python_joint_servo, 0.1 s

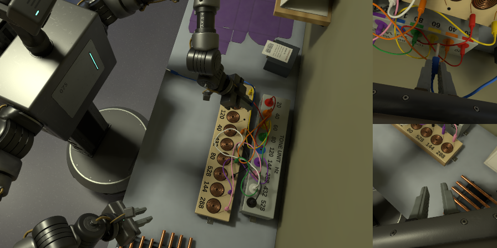R joints 115 68 -103 129 -55 5 92, 491 -281 218, 41 47 -78, 86 -48 17, 23. L joints 119 20 -125 109 -63 -29 8, 650 205 188, 72 12 -68, -18 98 -2, 13. Torso joints 667. Base. Camera 628 -289 1138, -15 33 -93, 91 41 0
right.servo_j([2.015, 1.185, -1.790, 2.248, -0.954, 0.079, 1.606])
right.gripper.move(0.023)
left.servo_j([2.072, 0.342, -2.187, 1.909, -1.100, -0.506, 0.137])
left.gripper.move(0.013)
torso.move(0.667)
base.move(0.000, 0.000, 0.000)

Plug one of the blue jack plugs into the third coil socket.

right.servo_j([2.017, 1.186, -1.790, 2.249, -0.955, 0.080, 1.606])
left.servo_j([1.925, 0.363, -2.183, 1.879, -1.071, -0.660, 0.068])
left.gripper.move(0.000)
